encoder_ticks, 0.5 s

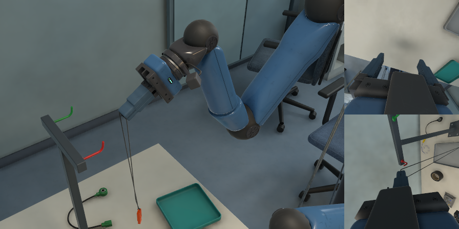R joints 21 29 131 10 -100 86, 600 -376 526, 86 -15 -50, -49 9 -87, 0. L joints -27 26 82 0 -108 27, 532 -10 181, 0 0 -100, 0 -100 0, 94. Torso joints 786. Camera 998 132 1022, -57 -54 -62, -69 73 0
2288,2379,3536,2161,911,3031,0,1746,2343,2985,2048,816,2350,94,786

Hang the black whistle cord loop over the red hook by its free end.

2270,2395,3426,2143,1007,3023,0,1746,2343,2984,2048,816,2350,94,786
